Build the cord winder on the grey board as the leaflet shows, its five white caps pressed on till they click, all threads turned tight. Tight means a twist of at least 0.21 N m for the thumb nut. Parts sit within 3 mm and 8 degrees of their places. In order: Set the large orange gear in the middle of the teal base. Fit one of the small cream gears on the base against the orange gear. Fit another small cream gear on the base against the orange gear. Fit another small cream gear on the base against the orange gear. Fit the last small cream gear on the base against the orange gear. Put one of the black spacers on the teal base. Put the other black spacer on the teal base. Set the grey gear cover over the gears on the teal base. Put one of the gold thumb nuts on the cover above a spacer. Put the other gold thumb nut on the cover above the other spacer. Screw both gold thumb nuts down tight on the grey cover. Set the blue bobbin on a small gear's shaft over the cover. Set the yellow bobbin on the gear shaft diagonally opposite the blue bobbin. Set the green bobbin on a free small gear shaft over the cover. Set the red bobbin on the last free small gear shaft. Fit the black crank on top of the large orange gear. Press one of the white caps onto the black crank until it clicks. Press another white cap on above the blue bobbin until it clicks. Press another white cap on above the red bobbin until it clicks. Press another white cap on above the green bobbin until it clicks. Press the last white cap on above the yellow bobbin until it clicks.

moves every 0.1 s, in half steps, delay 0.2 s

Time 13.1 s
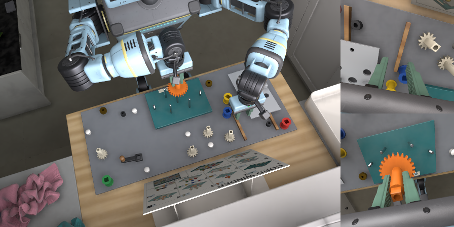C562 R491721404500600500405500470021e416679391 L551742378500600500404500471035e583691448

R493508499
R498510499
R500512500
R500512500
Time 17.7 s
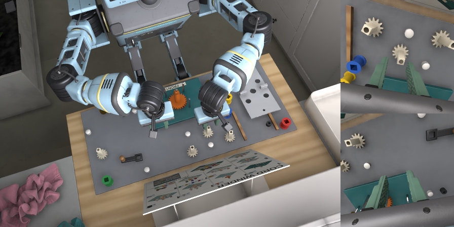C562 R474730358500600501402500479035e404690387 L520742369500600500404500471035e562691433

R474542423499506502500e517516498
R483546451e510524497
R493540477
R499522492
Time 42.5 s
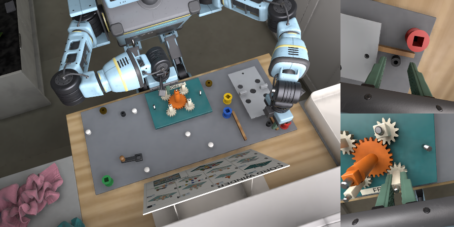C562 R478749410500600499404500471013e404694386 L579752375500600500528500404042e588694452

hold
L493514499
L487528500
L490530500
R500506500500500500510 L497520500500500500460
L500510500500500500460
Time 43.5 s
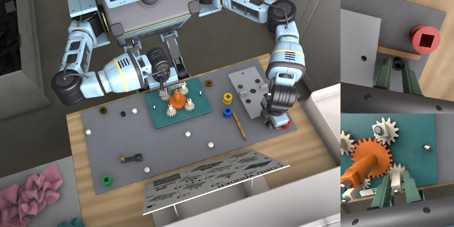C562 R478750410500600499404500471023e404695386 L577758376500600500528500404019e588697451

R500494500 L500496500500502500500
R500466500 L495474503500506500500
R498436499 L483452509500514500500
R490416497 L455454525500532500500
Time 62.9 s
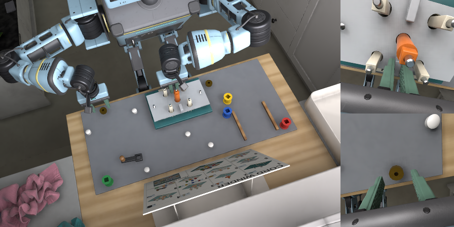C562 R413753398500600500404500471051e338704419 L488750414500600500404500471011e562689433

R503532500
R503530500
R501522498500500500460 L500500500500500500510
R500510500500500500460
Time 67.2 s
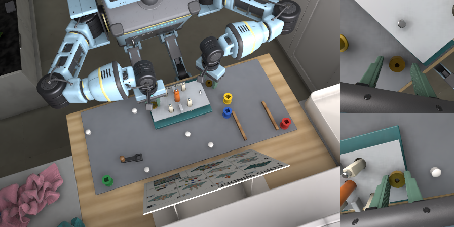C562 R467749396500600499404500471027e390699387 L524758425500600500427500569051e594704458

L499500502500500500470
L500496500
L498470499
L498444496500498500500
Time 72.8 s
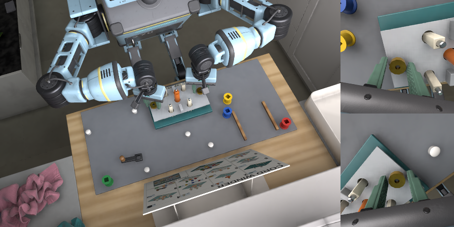C562 R467749396501600499400501507037e389700387 L515749410500600500400500490037e583695446

R500500500497386500500e503504500 L500500500500388500500e499488502
R500500500497386500500 L500500500500386500500
R500500500499388502500 L500500500500386500500
R500502500500386500500 L500500500500384500500e499488502
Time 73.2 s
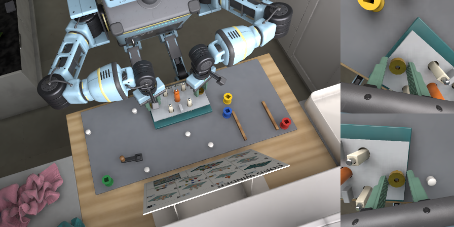C562 R467749396501600500430500429037e390701387 L515749410500600500442500419037e582693446

R500500500500386500500 L500500500500386500500
R500500500497386500500e503500500 L500500500500388500500e499484502
R500500500497388500500 L500500500500388500500
R500500500497386500500 L500498500500386500500
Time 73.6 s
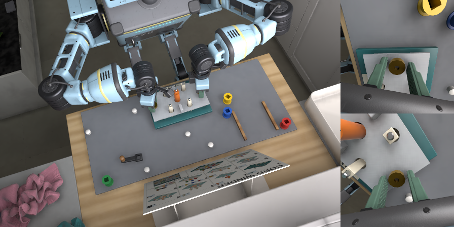C562 R467749396500600501518500402037e390703387 L514749410500600500534500406037e582691447

R500500500500386500500 L500500500500386500500e500488503
R500500500500386500500 L500500500500386500500
R500500500497388500500 L500500500500388500500e496482502
R500502500497386500500 L500500500500386500500
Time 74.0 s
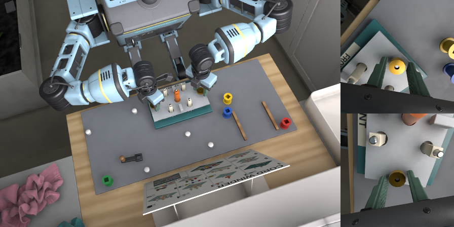C562 R467749396500600501580501441037e390704387 L515749410500600500589500455037e582688447

R500500500500386500500e503500500 L500500500500386500500
R500500500500386500500 L500500500500388500500
R500500500497386500500 L500500500500386500500e496484502
R500500500497386500500 L501500498500384500500
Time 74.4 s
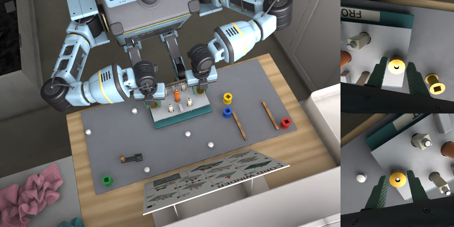C562 R467749396499600501598500521037e391705387 L514749410500600500593500537037e581685448

R500500500498386499500 L501498498500386500500e495478503
R500500500500388500463 L500500500500390500463
R500500500500424500500 L500500500500424500500
R500500500500468500500 L500500500502468501500
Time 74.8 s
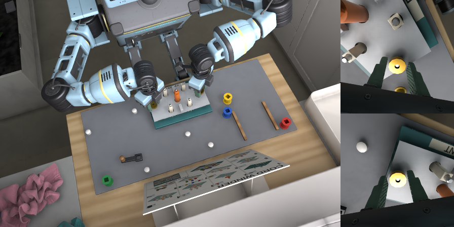C562 R467749396500600500548500588037e391707387 L515749410500600499533500594037e580681448

hold
R498500499500504500500 L500500500500504500500
R498500499500540500500e497490500 L500500500500540500500
R498500499500584500500 L500500500500582500500
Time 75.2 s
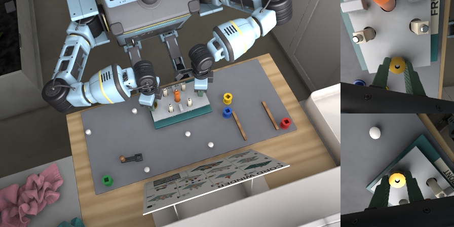C562 R467749396500600500525500597029e391707387 L514749410500600500509500600027e580681448

R498500499500608500500 L500500500500604500500e504514498
R498500499502614501500 L500500500500612500500
R500500497502614501500e500494500 L500500500500612500500
R500500497501612498500 L500500500500610500500
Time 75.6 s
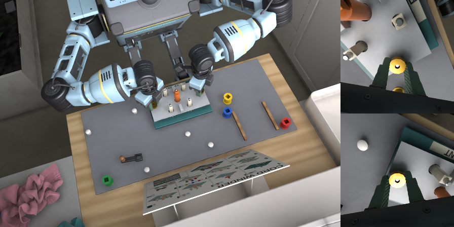C562 R467749396499600500582501557029e391706387 L514749410500600500573500569027e581684448

R498500499501612498500e494492501 L502500501500610500500e506510499
R498500499501614498500 L502500501500612500500
R498500499502614501500 L502500501500612500500
R497500498502612501500e494492501 L502500501500610500500
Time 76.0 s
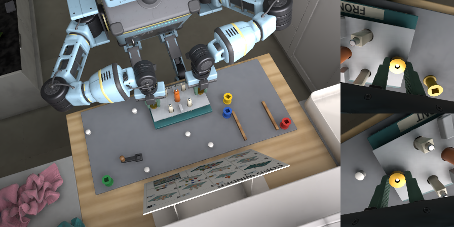C562 R467749396500600500599500488029e391704387 L514749410500600500600500504027e581687447

R497500498500612500500 L502500501500608500500
R497502498502614501500 L502500501500610500500e506508499
R497502498502614501500 L503502502500612500500
R497500498502612501500e497492500 L503502502500610500500
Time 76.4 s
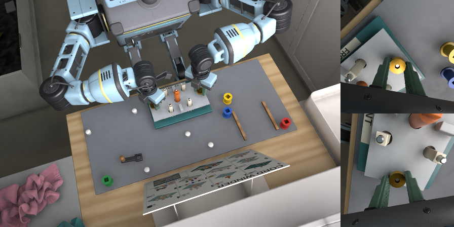C562 R467749396500600500558500419029e390703387 L514749410500600500570500429027e582690447

R497500498502614501500 L504502501500610500500
R497500500502612501500 L503502500500610500500e504510501
R497500500502614501500e494490501 L503502500500612500500
R497500500503612500500 L503502500500610500500
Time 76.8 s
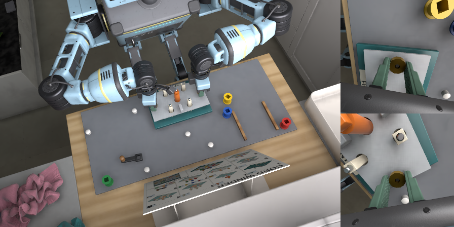C562 R467749396501600500479500402028e390702387 L514749410500600500494500400027e582693446

R497500500503614500500 L503502500500610500500
R497500500503614500500e497492500 L503502500500612500500e502510501
R498500499503612500500 L503502500500612500500
R498500499504612498500e499492502 L501502498500610500500
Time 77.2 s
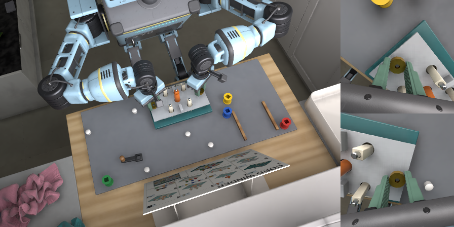C562 R467749396500600499414500450028e390701387 L514749411500600500422500437027e582695446

R498500499504614498500 L501502498500610500500
R498500499501612498500e496490502 L501502498500610500500e504506501
R500500500501614498500 L501502498500610500500
R500500500501612498500 L501502498500608500500
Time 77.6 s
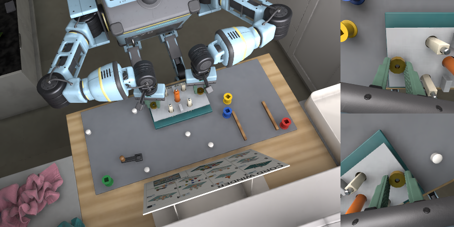C562 R467749396500600500404500530028e390699387 L514749411500600500401500514027e582697446

R500500500501582498500e499490502 L500502497500582500500
R500500500500550500500 L498502499500550500500
R500500500500522500500 L498502499500524500500
hold
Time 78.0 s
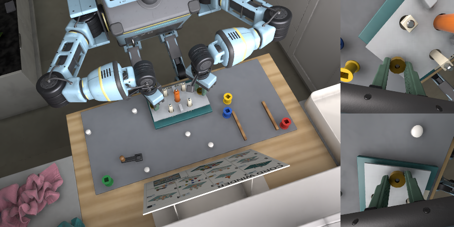C562 R467749396500600500446500584028e390697387 L515749411501600500432501574027e582698446

hold
R500500500500490500510 L498502499500488500510
R500500500500472500508 L500502500500470500500
R498500499500436500500 L500502500500436500500e499488502
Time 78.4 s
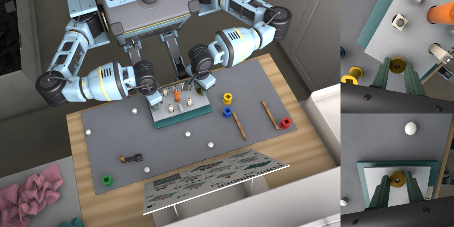C562 R467749396500600499450500587030e390697387 L515749411501600500437501578027e582698446

R498500499498404499500 L500500500500402500500
R500500500498390499500 L500498500500388500500
R500502500499386502500 L499500502500386500500e502492501
R501500498499384502500 L500500500500386500500
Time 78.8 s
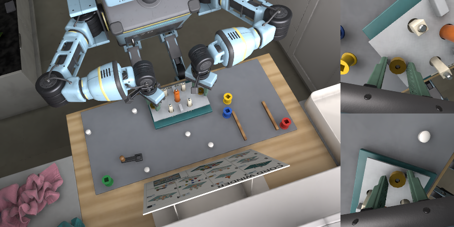C562 R466749396501600499413501549036e389699387 L515749410501600500406501533037e582697446

R500500500499384502500e498504499 L500500500500386500500
R500500500498386499500 L500498500500386500500
R500500500498386499500 L500500500500384500500e502484504
R500500500499388502500 L500500500500386500500
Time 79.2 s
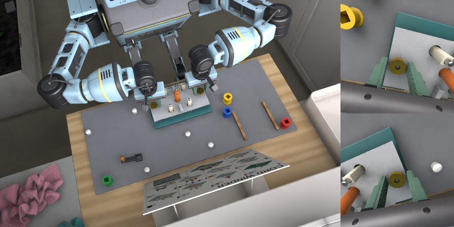C562 R467749396500600500406500465036e390701387 L514749411500600500413501450037e582695446

R500500500499388502500 L500500500500388500500
R502500501498386499500e500504500 L500500500500388500500
R500500500498386499500 L500500500500386500500
R499500502497386500500 L500500500500386500500e502486504
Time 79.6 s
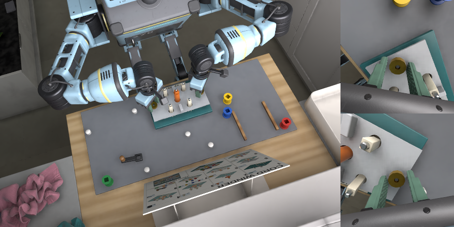C562 R467749396500600501465501406036e390702387 L514749411500600500481500402037e582693446

R500502500499386502500 L500500500500386500500
R500500500499386502500 L500498500500386500500e499486502
R500500500498386499500 L500500500500386500500
R500500500498386499500e500500500 L500500500500386500500e499482502
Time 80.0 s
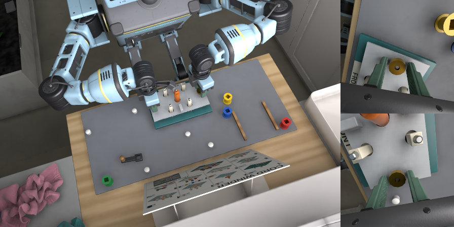C562 R467749396500600501548501412036e390704387 L514749411500600500562500421037e582690447

R500500500499386502500 L500500500500386500500
R500500500497386500500 L500500500500386500500
R500500500498386499500 L500500500500386500500e496482502
R500500500500386500500 L501500498501386498500
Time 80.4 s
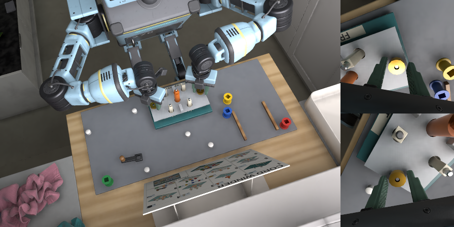C562 R467749396499600501598501478036e391705387 L514749411500600500600500495037e582687447

R500500500499386502500 L500498500500386500500
R500500500497386500500e500500500 L500500500500386500500
R500500500498386499500 L500500500500386500500
R498500499498388499463 L500500500500388500463e495478503
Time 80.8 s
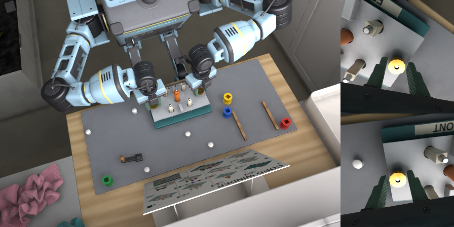C562 R467749396499600500581501559036e391706387 L514749411500600499570500572037e581684448

R500500500500422500500 L500500500500422500500
R500500500500466500500 L500498500500466500500
L502500501
R500500497500506500500 L502500501502504501500
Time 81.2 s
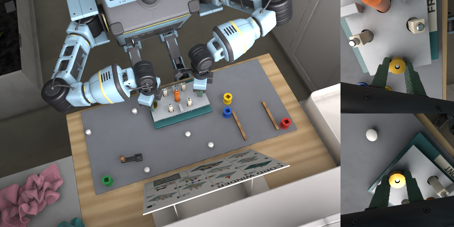C562 R467749396500600500527500596027e391707387 L514749410500600499511501599027e580681448

R500500497500542500500 L502500501500540500500
R500500497500584500500e500492500 L502500501500584500500
R500500497500608500500 L502500501500608500500
R500500497500612500500 L502500501500612500500
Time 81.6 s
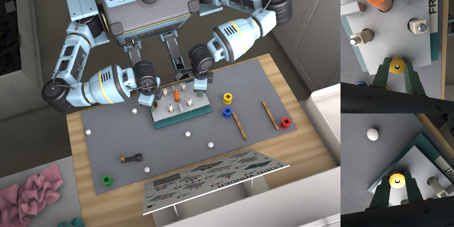C562 R467749396500600500544500590027e391706387 L514749410500600499529500596027e581682448

R500500497502614501500e497494500 L502500501500614500500e503514500
R500500497503614500500 L502500501500614500500
R500500497501614498500 L500500503500612500500
R498500496500616500500e499492502 L500500503500612500500e502512501
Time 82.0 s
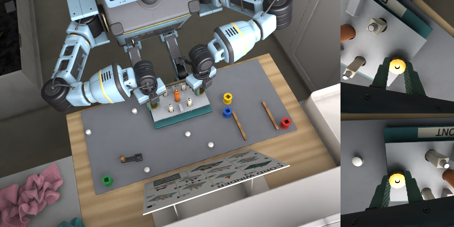C562 R467749397499600500596501529027e391705387 L514749410500600500590500544027e581686447

R498500496501614498500 L502500504500612500500
R497500498501614498500 L503500502500614500500
R497500498503614500500e492492501 L503500502500614500500
R497500498502614501500 L503500502500614500500e503510500
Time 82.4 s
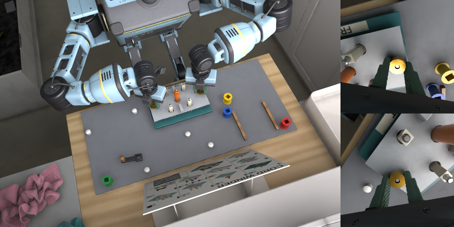C562 R467749397500600501586500449027e391705387 L514749410500600500593500464027e582689447

R497500498502614501500 L503500502500614500500
R497500498502614501500 L503500502500612500500
R496500499502614501500e497494500 L503500502500612500500e502510501
R496500499503614500500 L503500502500612500500
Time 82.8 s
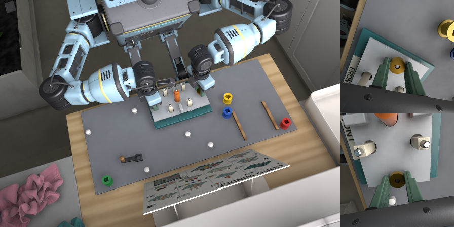C562 R467749396501600500520500402027e390703387 L514749410500600500536500407027e582692446

R496500499503614500500e499492502 L503500502500612500500
R497500500504612501500 L504500501500612500500
R497500500504612501500e497492500 L504500501500612500500
R497500500504614498500 L503500500500612500500e503510500
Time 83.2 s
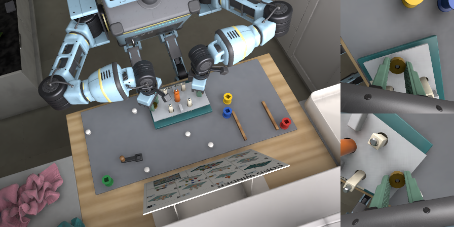C562 R467749396501600499441499419027e390702387 L514749411500600500455500410027e582694446

R497500500504614498500e496490502 L503500500499612502500
R497500500504614498500 L503500500499614502500
R499500502503612500500 L503500500500612500500
R499500502501614498500 L503500500500612500500
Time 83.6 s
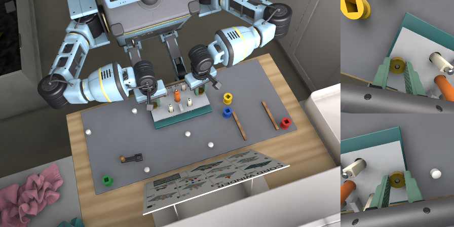C562 R467749396500600499401500489027e390700387 L514749411500600500404500472027e582696446

R499500502501614498500e499490502 L500500500499614502500e500504500
R499500502501610498500 L500500500499610502500
R500500500501582498500 L500500500500582500500
R500500500501548498500 L500500500500548500500
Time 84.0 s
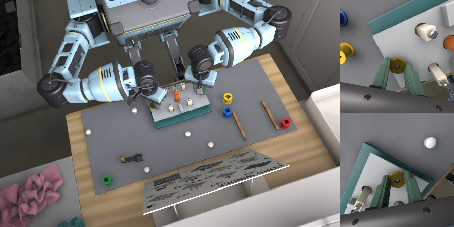C562 R467749396499600499426500567027e390698387 L515749411501600500415500553027e583697446

R500500500501522498500 L500500500500524500500
R500500500501508498500
hold
hold
